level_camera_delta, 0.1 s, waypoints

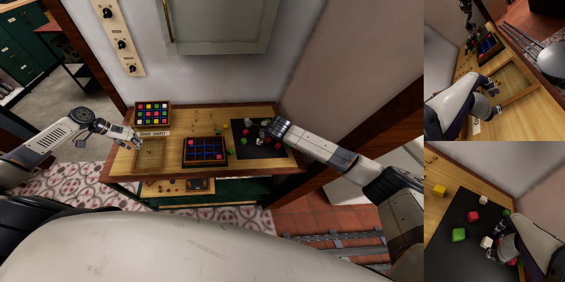R 248 580 435, 0 100 0, 27 0 96, 20, tips 15 22 124, 15 71 125, 6 43 74, -10 40 66, -21 39 59. L -379 573 373, 0 100 0, -99 0 -12, 25, tips 14 -27 124, 24 -67 125, 7 -67 126, -10 -40 66, -21 -39 60. Base. Camera 643, 0 81 58, 100 0 0

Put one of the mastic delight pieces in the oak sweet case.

R500502500500500500499t500500500i500500500m501500499r500500499l501500499 L500499500500500500501t500500500i500499500m500500500r500500499l500500500 B500499500
